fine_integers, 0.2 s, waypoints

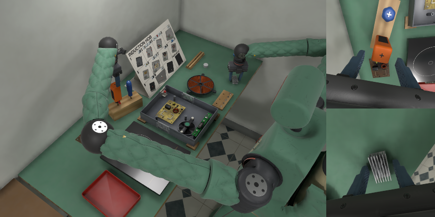R 541 -555 20, 0 0 -100, -75 -66 0, 49. L 898 99 252, 0 0 -100, -98 21 0, 64. Base. Camera 1 787 1289, 42 -51 -75, -76 -64 0
54143,-55479,2043,-28644,12897,-48,4950,89760,9872,25242,19766,-24369,-46,6402,0,0,0

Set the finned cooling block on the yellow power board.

54114,-55414,2050,-28642,12895,-52,950,89776,9875,25233,19766,-24369,-44,6402,-1,1,-3
